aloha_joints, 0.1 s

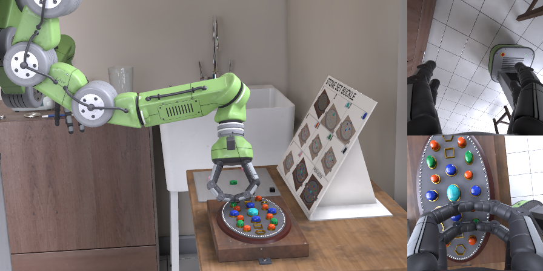R joints 31 -23 66 57 115 120 -45, 356 -480 54, -20 -36 -91, -87 50 -1, 0, tips 18 -7 130, 18 5 130, -18 9 127, -18 -6 127. L joints 49 -36 61 88 61 -149 102, 275 429 86, 0 0 -100, 0 -100 0, 126, tips 18 74 147, 18 -74 147, -18 -74 147, -18 74 147. Torso joints 778. Base. Camera -367 -1688 541, 46 86 -23, 87 -48 -4
[0.859, -0.620, 1.060, 1.537, 1.065, -2.603, 1.777, 1.00, 0.018, 0.074, 0.147, 0.018, -0.074, 0.147, -0.018, -0.074, 0.147, -0.018, 0.074, 0.147, 0.539, -0.407, 1.143, 0.990, 2.001, 2.097, -0.791, 0.00, 0.018, -0.007, 0.130, 0.018, 0.005, 0.130, -0.018, 0.009, 0.127, -0.018, -0.006, 0.127, 0.778, 0.000, 0.000, 0.000]

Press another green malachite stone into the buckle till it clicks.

[0.853, -0.626, 1.069, 1.536, 1.068, -2.609, 1.787, 1.00, 0.018, 0.074, 0.147, 0.018, -0.074, 0.147, -0.018, -0.074, 0.147, -0.018, 0.074, 0.147, 0.535, -0.397, 1.125, 0.975, 1.992, 2.087, -0.775, 0.00, 0.018, -0.009, 0.130, 0.018, 0.006, 0.129, -0.018, 0.007, 0.129, -0.018, -0.006, 0.129, 0.777, 0.000, 0.000, 0.000]
